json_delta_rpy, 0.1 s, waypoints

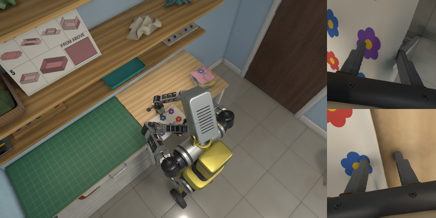R 526 -65 776, -3 0 -100, 100 0 -3, 44. L 352 -64 767, 53 0 -85, -85 0 -53, 52. Base. Camera -166 413 2303, 40 -30 -86, -64 -77 -3

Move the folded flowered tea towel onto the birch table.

{"right": {"position": {"x": 0.0, "y": 0.1, "z": -0.2}, "grip": 0.37}, "left": {"position": {"x": 1.2, "y": -0.1, "z": 0.7}, "grip": 0.46}}
